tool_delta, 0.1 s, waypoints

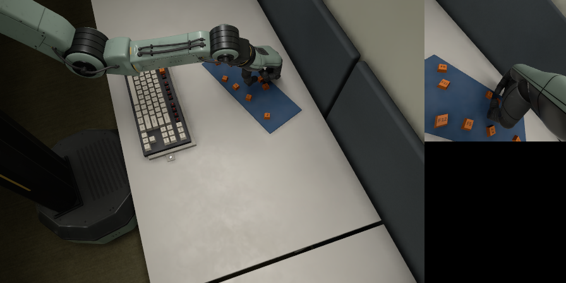R 107 791 598, 5 100 -7, 86 -1 51, 6, tips 23 38 129, 24 74 131, 8 52 89, -13 49 80. Camera 1620, -5 90 44, 100 5 0

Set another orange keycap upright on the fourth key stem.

R508511509501500501501t500500500i500500500m500500499r500500499
